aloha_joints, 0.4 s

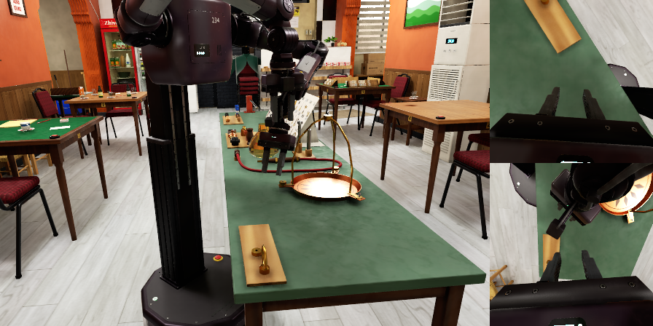R joints 111 15 -111 101 -71 16 29, 440 -14 319, 1 0 -100, 56 83 0, 37. L joints 69 36 -103 108 -48 -18 69, 376 19 134, 6 -37 -93, -99 -14 0, 42. Torso joints 812. Base. Camera 980 -810 492, -62 72 -31, 76 65 -3
[1.200, 0.634, -1.795, 1.882, -0.836, -0.310, 1.209, 0.38, 1.933, 0.259, -1.930, 1.761, -1.242, 0.287, 0.509, 0.34, 0.812, 0.000, 0.000, 0.000]

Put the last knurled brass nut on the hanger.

[1.201, 0.623, -1.793, 1.871, -0.841, -0.308, 1.213, 0.38, 1.932, 0.266, -1.933, 1.761, -1.239, 0.287, 0.502, 0.34, 0.812, 0.055, -0.061, -0.076]
